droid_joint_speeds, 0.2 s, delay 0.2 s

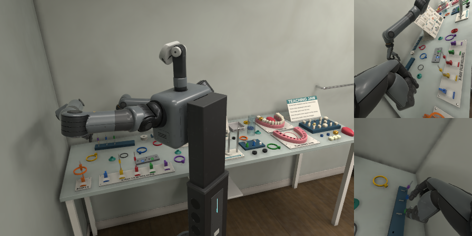R joints 56 22 -46 67 54 -58 13, 703 2 996, -10 11 -99, 83 55 -2, 12, tips 17 27 123, 25 66 125, 6 44 75, -13 40 67. L joints 27 102 -29 120 127 -55 -49, 468 300 1106, -1 1 -100, -35 94 1, 0, tips 24 -43 81, 23 -47 124, 6 -44 75, -13 -40 67. Torso joints 767. Base. Camera -753 868 1754, 64 -66 -40, -73 -68 -4

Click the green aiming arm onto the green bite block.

[0.05, -0.04, 0.01, -0.16, 0.06, 0.04, -0.11, 0.88, 0.000, 0.000, 0.000, 0.000, 0.000, 0.000, 0.000, 0.000, 0.000, 0.000, 0.000, 0.000, 0.01, -0.01, 0.00, -0.01, -0.01, -0.01, 0.01, 1.00, 0.000, 0.000, 0.000, 0.000, 0.000, 0.000, 0.000, 0.000, 0.000, 0.000, 0.000, 0.000, 0.000, 0.000, 0.000, 0.00]
